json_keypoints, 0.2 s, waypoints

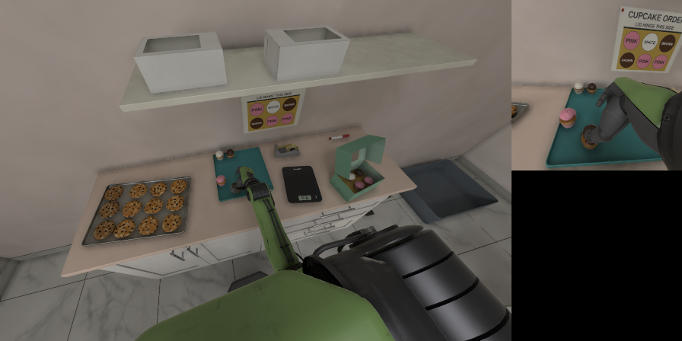R 561 -88 102, 38 40 -83, 88 -43 20, 35, tips 15 12 124, 16 80 125, 6 43 74, -10 40 66. Base. Camera 119 -25 765, 56 -20 -80, -34 -94 0
{"arm": {"points": [515.4, -135.4, 201.8, 537.3, -75.9, 96.3, 585.6, -99.2, 107.4], "thumb": [15.1, 12.2, 124.2], "index": [15.5, 80.4, 124.9], "middle": [6.3, 43.5, 74.1], "ring": [-9.9, 40.3, 65.7]}, "base": [0.0, 0.0, 0.000]}

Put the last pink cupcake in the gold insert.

{"arm": {"points": [521.0, -121.7, 197.3, 544.6, -61.0, 92.9, 592.9, -83.9, 104.9], "thumb": [14.8, 11.9, 124.2], "index": [15.5, 80.6, 124.9], "middle": [6.3, 43.5, 74.2], "ring": [-9.9, 40.3, 65.4]}}
